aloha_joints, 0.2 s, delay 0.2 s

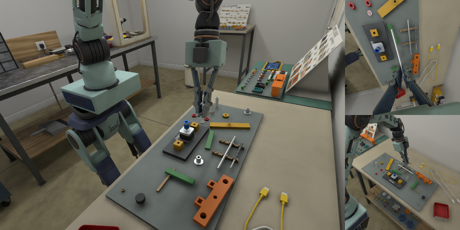R joints 16 24 25 104 -34 56 -67, 522 -51 191, 9 -30 -95, 99 9 6, 7. Torso joints 398. Base. Camera 714 -480 475, -48 70 -53, 85 53 -7
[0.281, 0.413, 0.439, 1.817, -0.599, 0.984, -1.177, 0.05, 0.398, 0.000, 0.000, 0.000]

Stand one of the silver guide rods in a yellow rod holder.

[-0.065, 0.368, 0.343, 2.026, -1.063, 1.216, -0.715, 0.00, 0.398, 0.000, 0.000, 0.000]
